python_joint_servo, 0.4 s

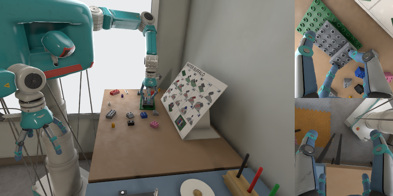R joints 49 54 -74 135 59 -86 -1, 272 -201 111, 0 1 -100, 0 100 1, 126, tips 0 -73 123, 72 0 123, 0 72 123, -72 0 123. L joints 65 78 -102 116 73 -51 -94, 340 378 71, 0 -1 -100, 87 49 -1, 36, tips 0 23 125, 75 0 122, 0 -27 126, -76 0 122. Torso joints 524. Base. Camera 738 -415 478, -41 81 -42, 88 48 6
right.servo_j([0.851, 0.948, -1.291, 2.349, 1.029, -1.508, -0.019])
right.gripper.move(0.126)
right.move_thumb(0.000, -0.073, 0.123)
right.move_index(0.072, 0.000, 0.123)
right.move_middle(0.000, 0.072, 0.123)
right.move_ring(-0.072, 0.000, 0.123)
left.servo_j([1.133, 1.360, -1.772, 2.020, 1.272, -0.890, -1.638])
left.gripper.move(0.036)
left.move_thumb(0.000, 0.023, 0.125)
left.move_index(0.075, 0.000, 0.122)
left.move_middle(0.000, -0.027, 0.126)
left.move_ring(-0.076, 0.000, 0.122)
torso.move(0.524)
base.move(0.000, 0.000, 0.000)

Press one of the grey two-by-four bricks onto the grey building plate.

left.servo_j([1.130, 1.354, -1.772, 2.010, 1.275, -0.887, -1.644])
left.gripper.move(0.022)
left.move_thumb(0.000, -0.014, 0.099)
left.move_index(0.076, 0.000, 0.121)
left.move_middle(0.000, 0.022, 0.086)
